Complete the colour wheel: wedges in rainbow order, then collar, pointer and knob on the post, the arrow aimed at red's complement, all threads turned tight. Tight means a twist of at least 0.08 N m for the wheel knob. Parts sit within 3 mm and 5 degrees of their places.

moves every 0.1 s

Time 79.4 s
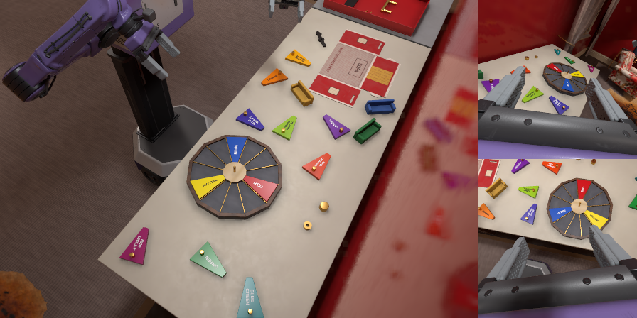C557 R452667438562577483480495402094e351669423 L543677513493514401401486505094e506656639

hold
L504505499498498501500
L511513498496496502460
L521523499493492503460
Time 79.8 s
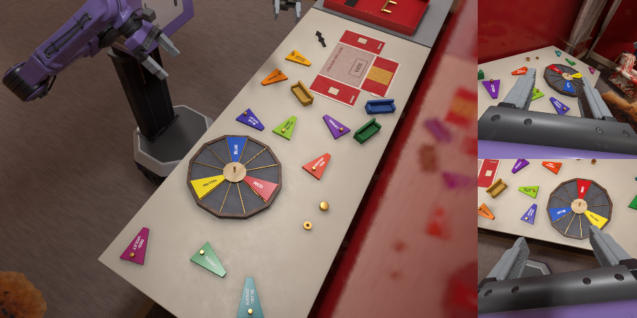C557 R452667438562577483480495402094e351669423 L544679512495512401401485503054e506657639

L529530500492487503474
L535535503494483502500
L537536505497479502500
L536537507502478501500
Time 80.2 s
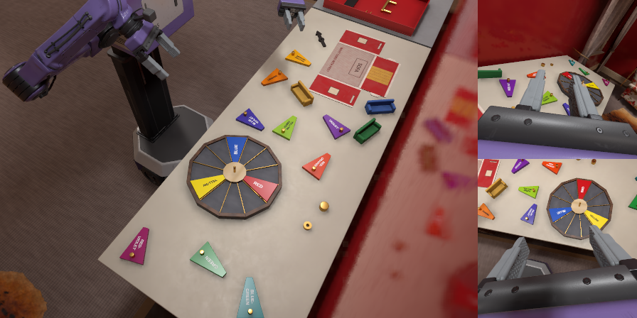C557 R452667438562577483480495402094e351669423 L555689513512506401402483487038e508664638

L534538507508477500500
L532541507516479500500
L530545506524481500500
L526547505530485501500e510496487
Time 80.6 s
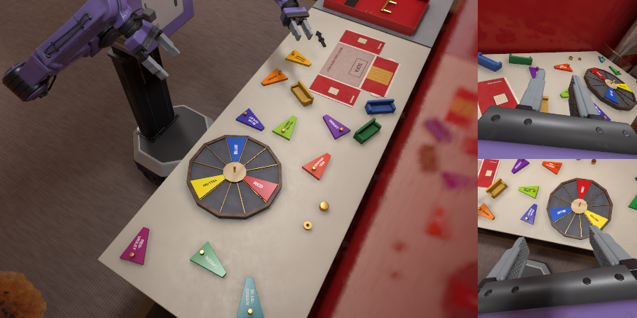C557 R452667438562577483480495402094e351669423 L564702515533521408408486464038e509668638

L522547504534489501500e514481479
L517544503535495503500e517469471
L513540503535500504500
L512536504533504506500
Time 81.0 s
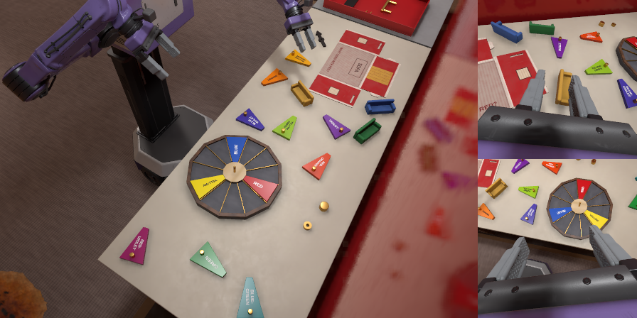C557 R452667438562577483480495402094e351669423 L570716516537553424411498455038e514661630

L512532505532507507500
L516528506531509509500
L520525507531510511500
L523525506528510511500
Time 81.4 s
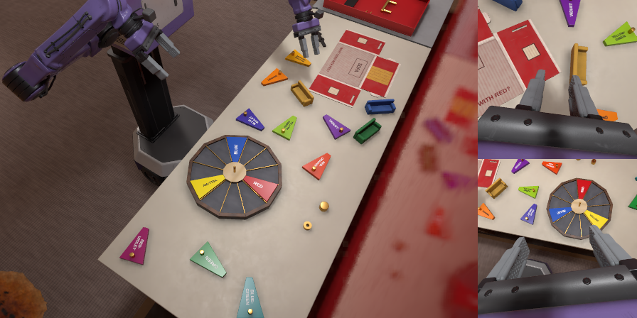C557 R452667438562577483480495402094e351669423 L575725518525579443407502463038e519653618

L525528504522509510500
L521524501515507507500
L514517501
hold
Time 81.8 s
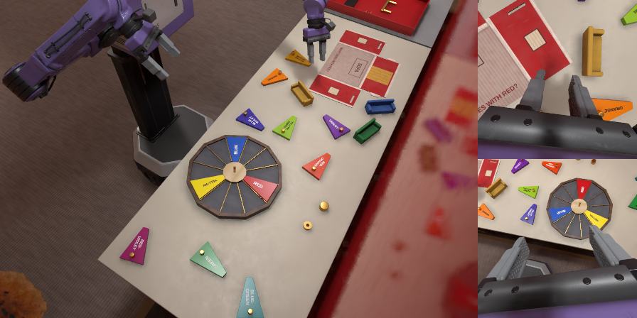C557 R453667437562577483480495402094e351669423 L581732519514589456404500470038e523655605

L502502501
L500499500500500500500
hold
hold
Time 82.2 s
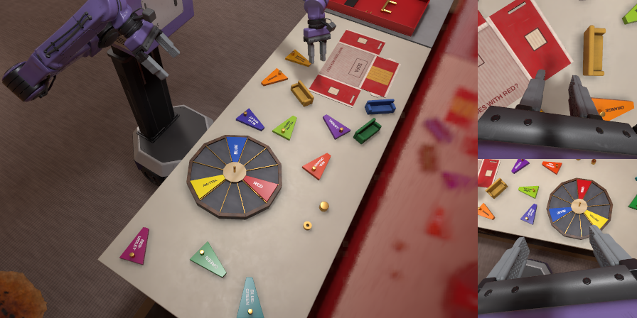C557 R452667438562577483480495402094e351669423 L582732519514589456404500470038e524655604

hold
B500500497
B500500490
B500500478
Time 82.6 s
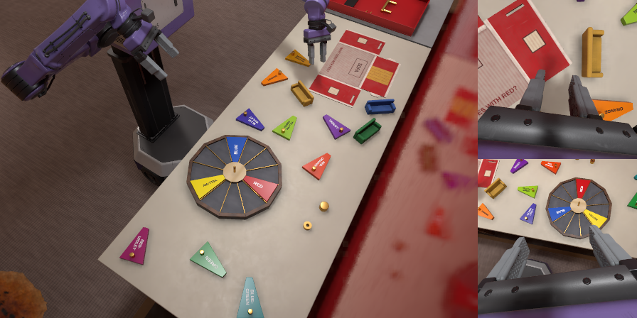C557 R451667437562577482479495402094e350669424 L581732516513589455404500472038e524655603

R499500499 L499500499 B500500466
L499500498 B500500454
R498500499 B500500445
B500500436
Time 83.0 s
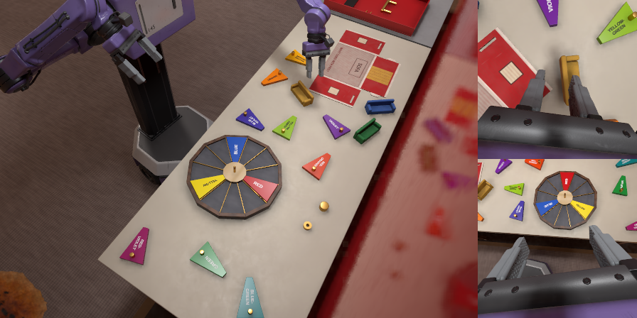C557 R438667433560577476468495405094e336669431 L577732497508589454402500482038e530655589

L500500499 B500500429
R499500500 L499500499 B500500423
L499500499500501500500 B500500418
B500500415
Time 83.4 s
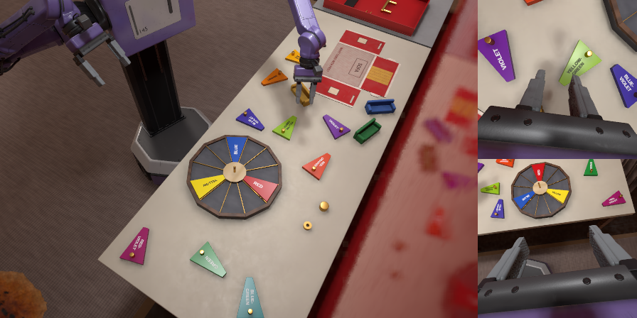C557 R414667428553577464450495414094e313669448 L563732463498589454400500503038e535655562

B500500413
B500500414
L500499500 B500500415
B500500418
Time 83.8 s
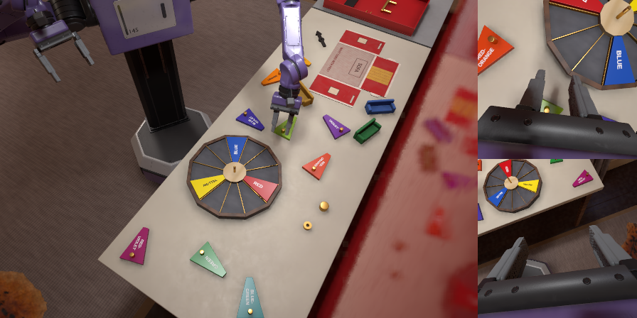C557 R382667431542577451428495430094e292670473 L534732424486589456405500530038e535655531

B500500422
B500500429
L501500501 B500500437
B500500446
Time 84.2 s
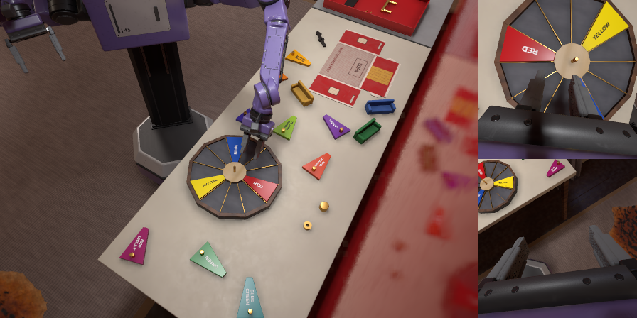C557 R360667437532577444416495445094e280670497 L508732402478589460412500548038e529655505

B500500456
B500500466
R501500500 L501500501 B500500477
L502500501500499500500
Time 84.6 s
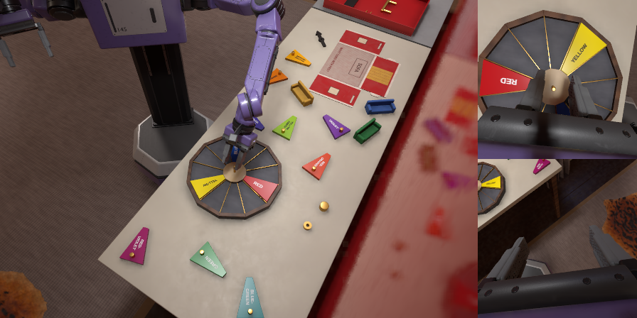C557 R350667442527576441412495453094e275670511 L495732394474589462417500556038e524655493

R502500500 B505500498
B516500501
R502500498 B531500501
B545500500
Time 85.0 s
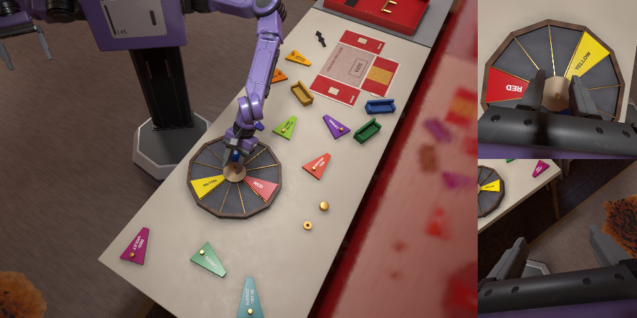C557 R352666435527576441412494453094e276669505 L497731387475588461416500555038e525655487

B556500500
B563500500
B567500501
B567500501
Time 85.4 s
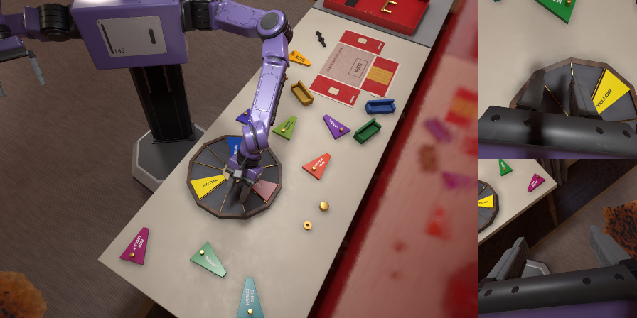C557 R355667409527577441412495453094e279669482 L500732361475589461416500555038e528655464

B564500500
B557500500
B548500500
B536500500
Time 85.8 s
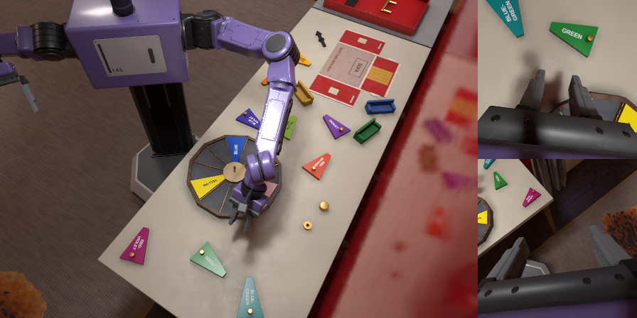C557 R357667388527577442412495453094e282669458 L502732341475589462416500555038e531655440

B522500500
B508500502
B501500511
B499500526
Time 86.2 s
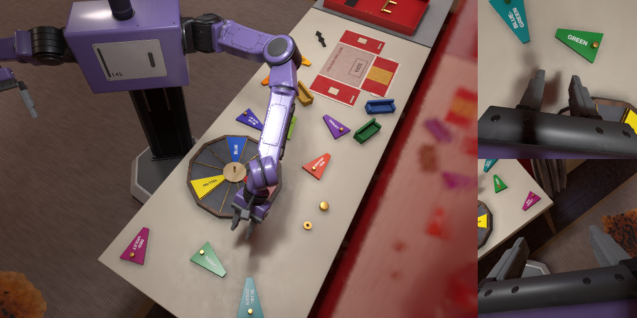C557 R359667383528577442413495451094e282669452 L505732337475589461415500553038e532655436

L502499502 B500500542
R503500498 B500500556
R503500498 B500500566
L502500501 B500500575
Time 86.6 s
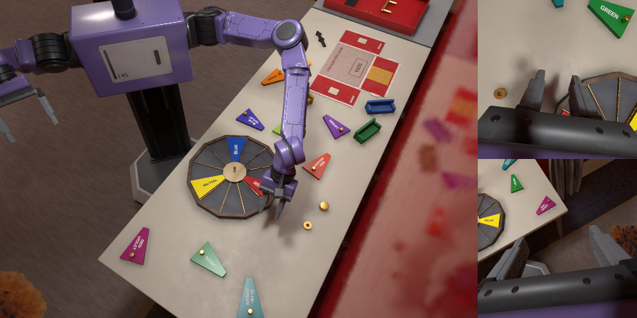C557 R377667375536577447422495438094e289669434 L528732354482589458408500539038e538655453

B500500579
R500500501 L501499502 B500500580
B500500577
B500500571
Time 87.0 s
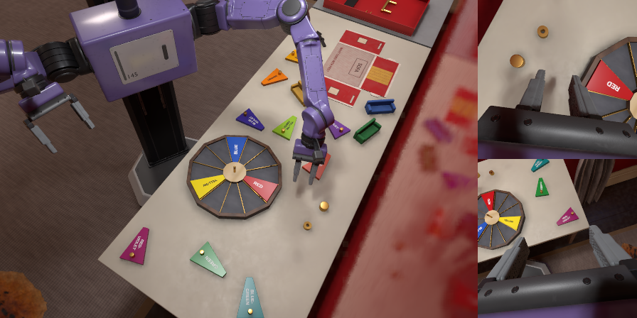C557 R403667371547577456437495423094e304669408 L555732383491589455402500519038e543655482

B500500562
L499499500 B500500550
L498499499 B500500536
R498500500 B500500520
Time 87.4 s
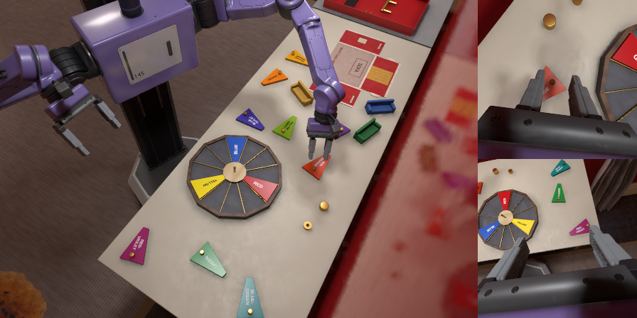C557 R419667371552577463447494415094e318669393 L568732402497589454400500506038e543655501

L498500498
L498500498
R498500500
L500500499
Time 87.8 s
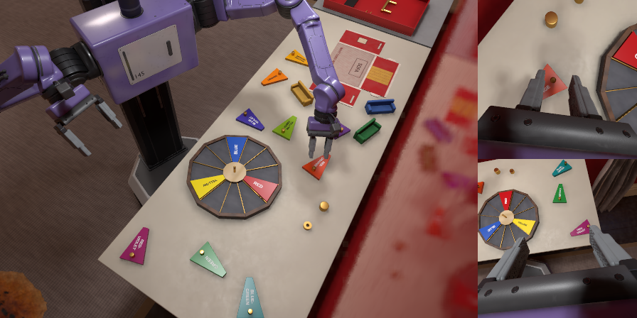C557 R419667370553577463448495415094e319669392 L568732402498589454400500505038e543655502

hold
hold
hold
hold
L500510500
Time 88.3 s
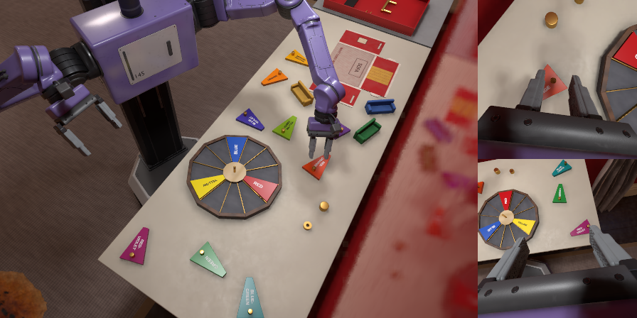C557 R418667370553577463448495415094e318669392 L568732402498589454400500505038e543655502

L501520500
L502528500
L502528500
L502521500
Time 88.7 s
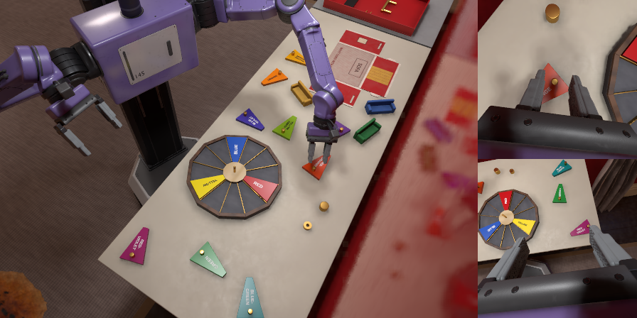C557 R419667370553577463448495415094e318669392 L569739402497589454400500505038e543658500

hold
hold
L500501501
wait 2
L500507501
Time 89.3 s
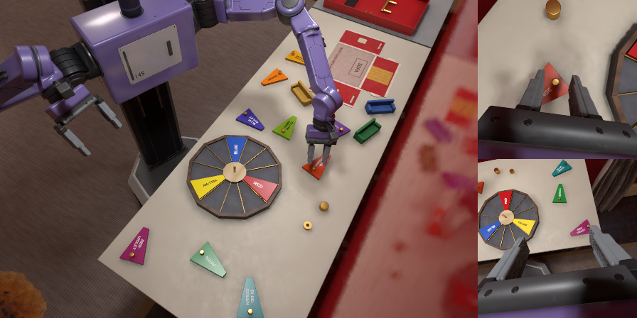C557 R419667371553577463448495415094e318669392 L569742402498589454400500505038e543660500

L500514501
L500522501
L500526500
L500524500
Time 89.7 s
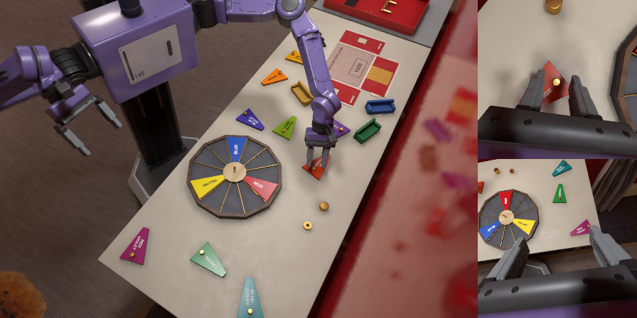C557 R419667371553577463448495415094e318669392 L569747402498589454400500505038e543662499

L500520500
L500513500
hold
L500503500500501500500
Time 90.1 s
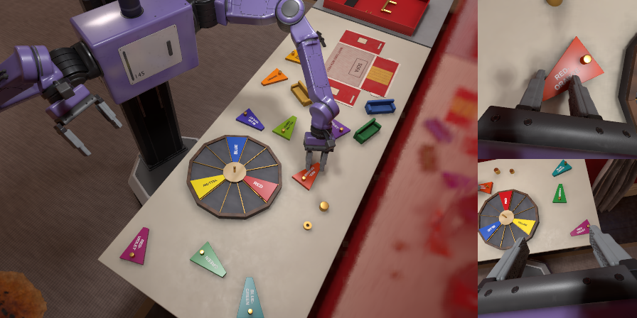C557 R419667371553577463448495415094e318669392 L569752402498589454400500505038e543665498

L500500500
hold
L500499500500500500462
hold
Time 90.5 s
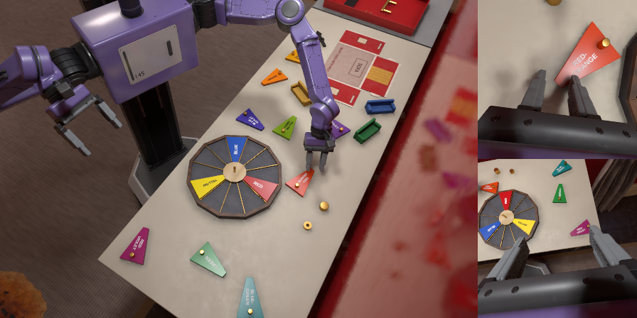C557 R419667371553577463448495415094e318669392 L569752402497589454400500506021e543665498

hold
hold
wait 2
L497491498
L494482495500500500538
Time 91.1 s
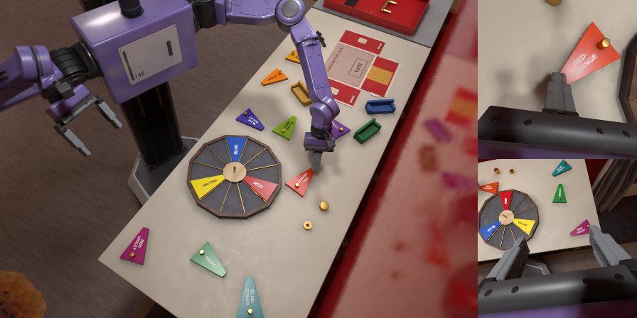C557 R419667371553577463448495415094e318669392 L569752402497589454400500506000e543665498

L484474485
L474473475
L464477466500499500500
L461484462
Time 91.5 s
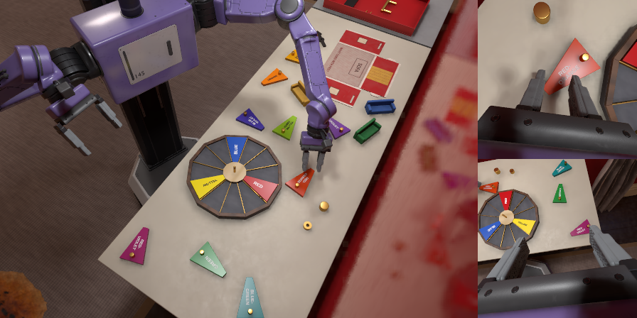C557 R419667371553577463448495415094e318669392 L563744396497589454400500506038e542661495

L464491466
L472495473
L482497483
hold
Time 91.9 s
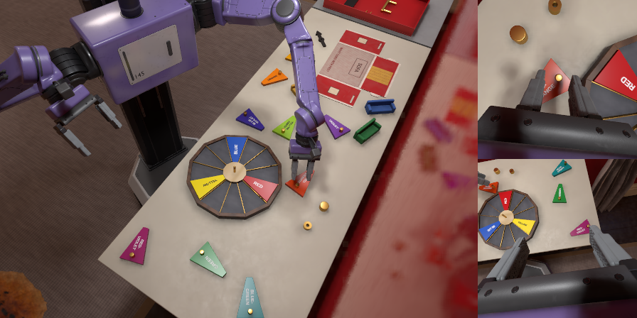C557 R418667370553577463448495415094e318669392 L553742387498589454400500505038e539658487

L497499497499500500500
hold
L500500500
hold
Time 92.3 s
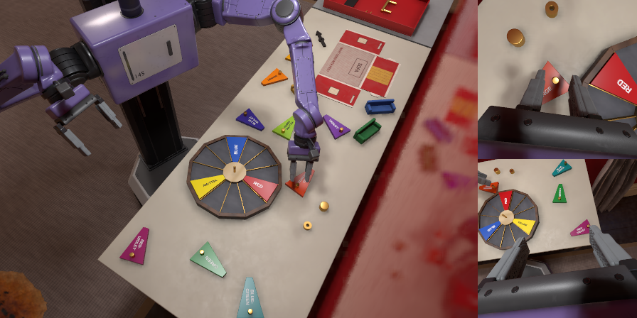C557 R419667371553577463448495415094e318669392 L552741386498588453400500505038e539658487

L500501500
L500507499
L501514499
L501522499e498509491
L501526499e498512491
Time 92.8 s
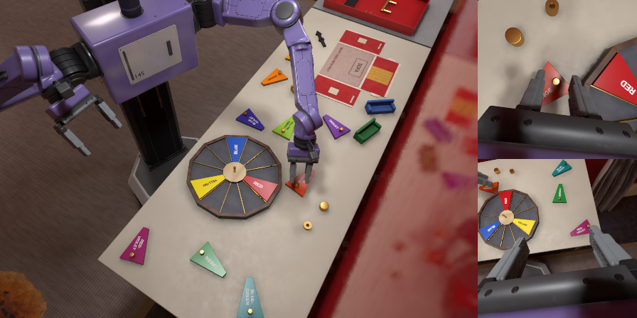C557 R419667371553577463448495415094e318669392 L552745385498588453400500505038e539660486

L500525499
L500520499
L500513500
hold
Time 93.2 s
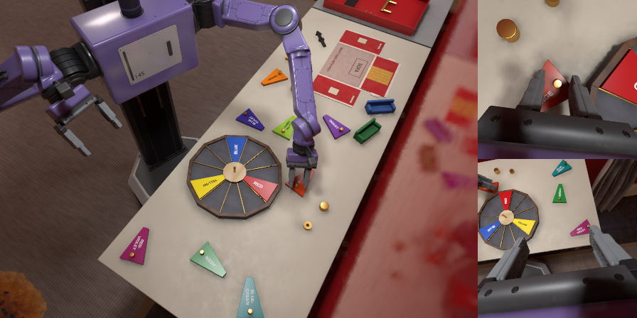C557 R419667370553577463448495415094e318669392 L552751385498588453400500505038e539663483

hold
hold
L499500500500500500462
hold
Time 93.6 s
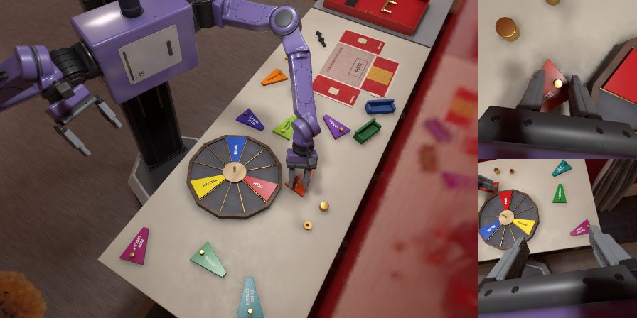C557 R419667371553577463448495415094e318669392 L552752385498588453400500505030e539664483

hold
hold
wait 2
L497488501
L493476501500499500500
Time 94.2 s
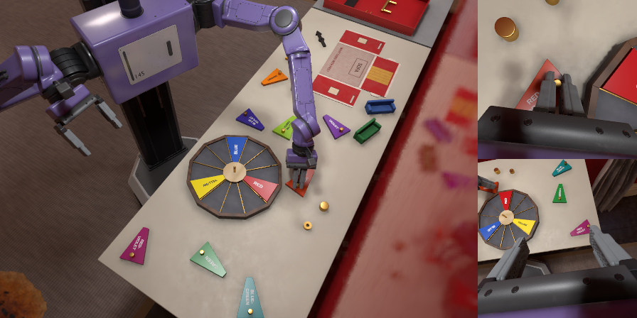C557 R419667371553577463448495415094e318669392 L552752385498588453400500505012e539664483

L488463501500494500500
L483459502501489500500
L481461501501483500500
L479466501501478500500
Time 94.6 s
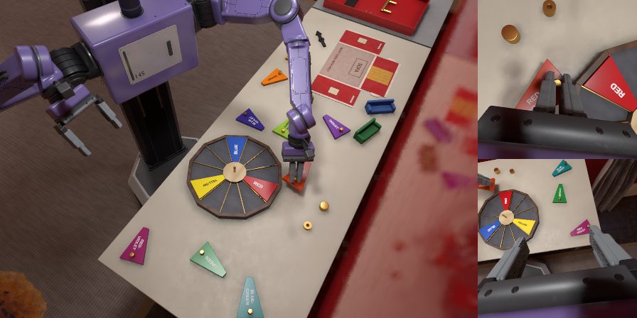C557 R419667371553577463448495415094e318669392 L548740385502588453400500496012e538654485

L478473500500475500500
L476477499500473500500
L474482497500473500500e469461479
L472485496500473500500
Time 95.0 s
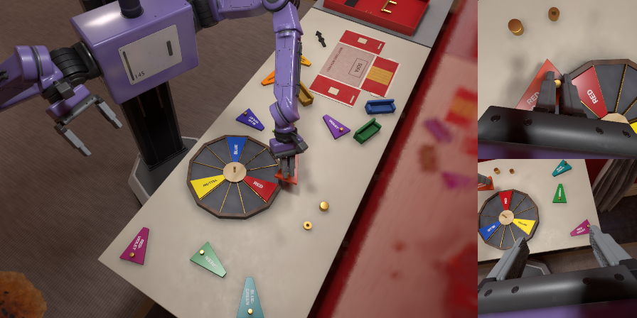C557 R419667371552577463448495415094e318669392 L542733385513588455404500473012e531641481

L471489493500473500500
L471493491500473500500
L471497488500473500500
L472499486500473500500
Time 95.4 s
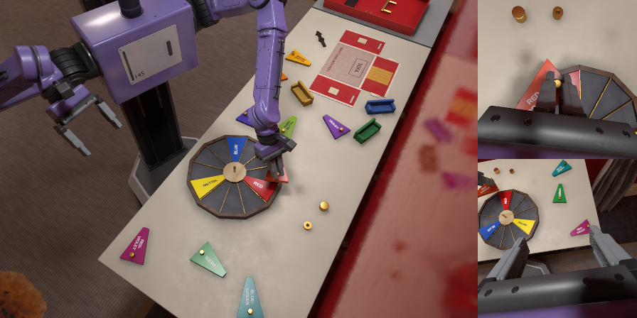C557 R419667370552577463448495415094e318669392 L532730382526589461417500444012e520633472

L473502484500473500500
L474504482500473499500
L475506480500473499500
L477509479500474499500
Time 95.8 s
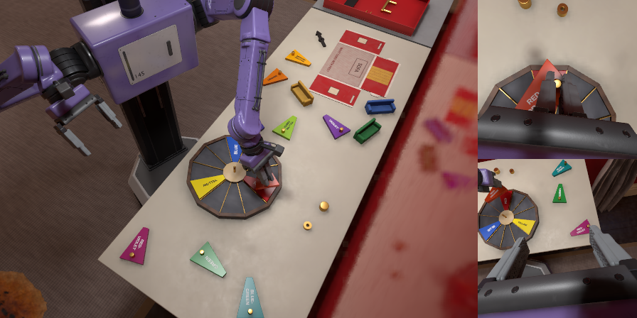C557 R419667371552577463448495415094e318669392 L524731377536588471437500423012e510635462

L478514478500475500500
L480519478500478500500
L482525481500484500500
L486527485
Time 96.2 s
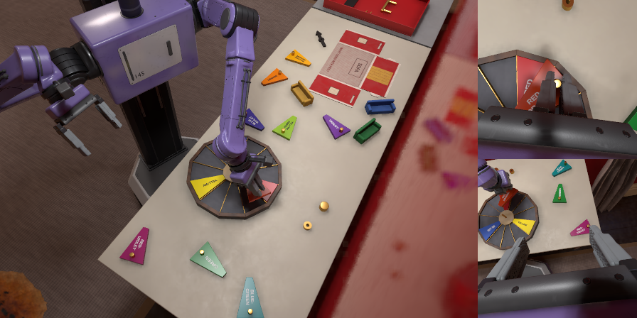C557 R418667370552577463448495415094e318669392 L518736370543588481458501409012e501643452

L491521490
L496512495
hold
hold
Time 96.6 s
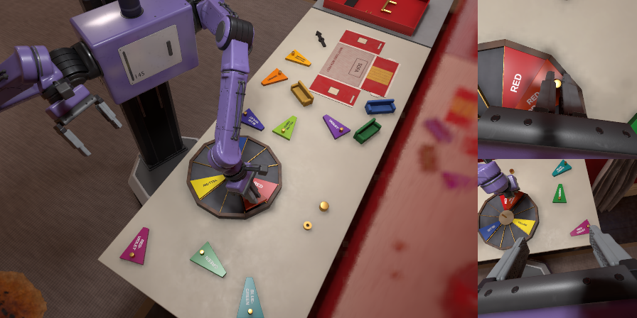C557 R419667370553577463448495415094e318669392 L516741367543588482461501408012e498649449

hold
L500500500
L500501500
L500504499
L500507498499500501500
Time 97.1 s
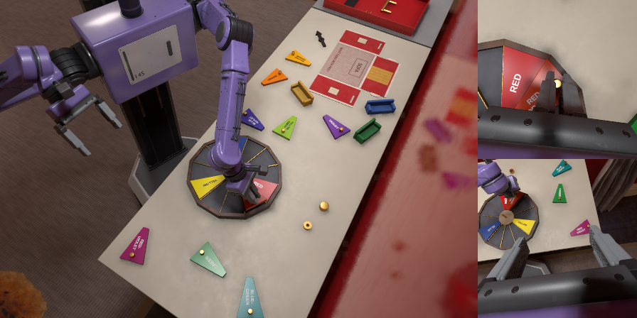C557 R419667370553577463448495415094e318669392 L516742367543588482460501408012e498649448

L500509498
L500509499
L499508500
L499506501
